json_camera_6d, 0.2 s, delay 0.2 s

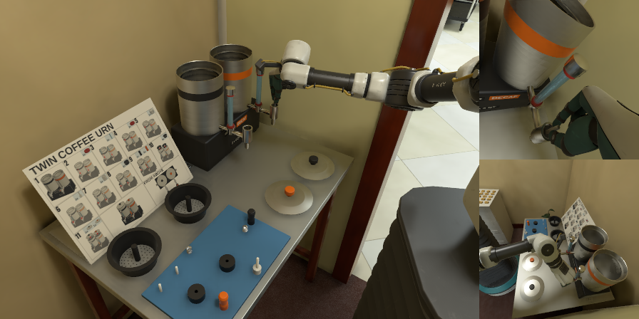R 122 -211 1228, -1 77 64, -23 -62 75, 0, tips 15 35 124, 16 55 126, 6 44 68, -10 41 61, -21 40 55. Base. Camera 833, 1 -77 -64
{"arm": {"position": [0.122, -0.211, 1.228], "rotation": [-0.972, 0.142, -0.185, -0.233, -0.623, 0.747], "gripper": 0.000, "thumb": [0.015, 0.035, 0.124], "index": [0.016, 0.055, 0.126], "middle": [0.006, 0.044, 0.068], "ring": [-0.010, 0.041, 0.061], "little": [-0.021, 0.040, 0.055]}, "base": [0.000, 0.000, 0.000]}

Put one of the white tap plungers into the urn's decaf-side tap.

{"arm": {"position": [0.122, -0.211, 1.228], "rotation": [-0.973, 0.142, -0.184, -0.233, -0.623, 0.747], "gripper": 0.013, "thumb": [0.015, 0.028, 0.124], "index": [0.015, 0.066, 0.126], "middle": [0.006, 0.043, 0.072], "ring": [-0.010, 0.041, 0.063], "little": [-0.021, 0.040, 0.057]}, "base": [0.000, 0.000, 0.000]}
